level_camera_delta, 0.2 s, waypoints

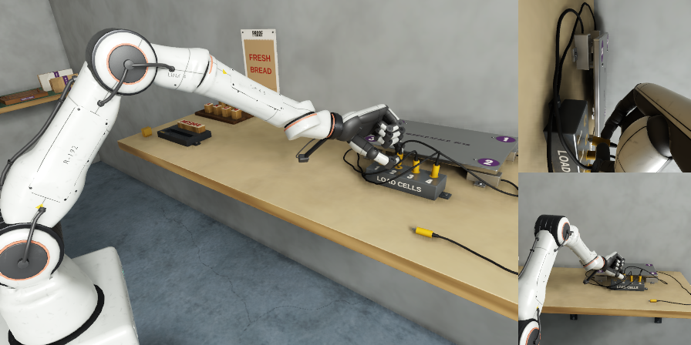R 330 405 819, 75 53 -39, 56 -20 81, 0, tips 25 50 155, 26 78 157, 9 64 89, -14 61 79, -31 59 72. Camera 475, -4 45 89, 100 9 0

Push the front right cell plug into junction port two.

R500506500500500500500t501511495i502490495m500500500r499500500l501500500
